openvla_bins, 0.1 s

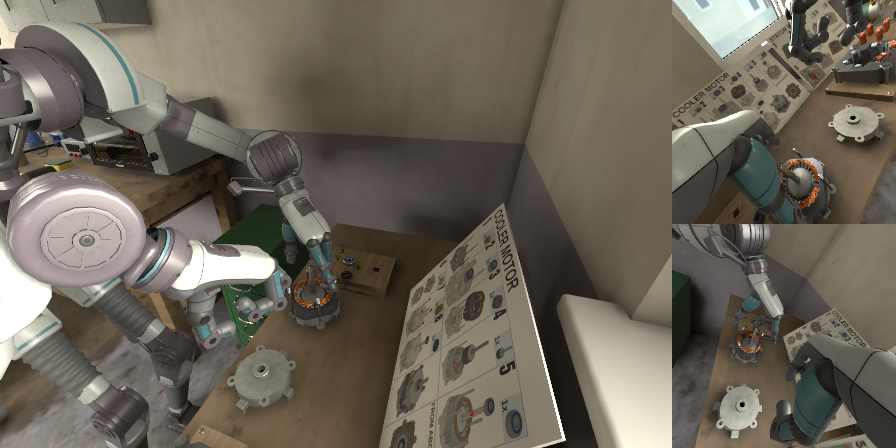R -123 143 437, 5 86 51, 78 -35 51, 21, tips 24 29 134, 25 87 136, 8 54 93. L -54 99 659, 5 87 49, -69 -32 65, 85, tips 22 14 152, 22 -128 153, 9 -55 93. Base. Camera 535, -4 -86 -51

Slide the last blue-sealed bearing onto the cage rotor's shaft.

128 128 128 128 128 128 45 128 128 128 128 128 128 128 128 128 130 124 130 128 122 125 159 128 125 127 128 130 128 128 128 128 128 128 128
